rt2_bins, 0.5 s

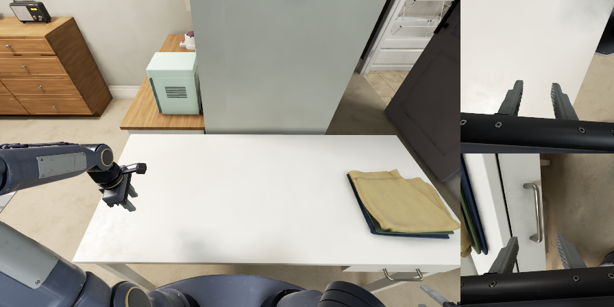R 143 -607 787, 74 0 -67, -67 -1 -74, 55. L 384 317 961, 1 -8 -100, -99 -16 0, 40. Base. Head 0 49. Camera 49 -1 1577, 66 0 -75, 0 -100 0

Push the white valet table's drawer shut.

0 107 150 175 126 152 131 116 128 128 128 128 128 128 162 128 128 128 128 128
